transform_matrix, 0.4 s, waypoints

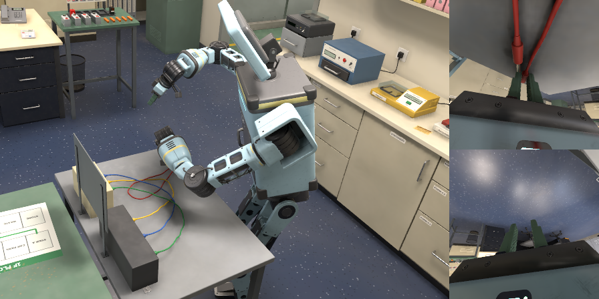R 464 -398 176, 45 -22 -86, 40 92 -2, 29. L 345 -144 16, -31 -41 -86, 80 -60 0, 13. Base. Camera 480 1542 1196, -17 -82 -54, -99 13 11
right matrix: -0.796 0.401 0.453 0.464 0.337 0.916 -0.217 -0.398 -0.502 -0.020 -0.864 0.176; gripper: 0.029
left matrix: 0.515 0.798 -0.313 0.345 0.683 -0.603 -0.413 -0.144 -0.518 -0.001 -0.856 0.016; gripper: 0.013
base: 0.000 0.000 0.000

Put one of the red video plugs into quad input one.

right matrix: -0.796 0.401 0.454 0.464 0.337 0.916 -0.217 -0.398 -0.503 -0.020 -0.864 0.177
left matrix: 0.433 0.865 -0.255 0.353 0.740 -0.502 -0.447 -0.134 -0.515 0.005 -0.857 0.044; gripper: 0.000
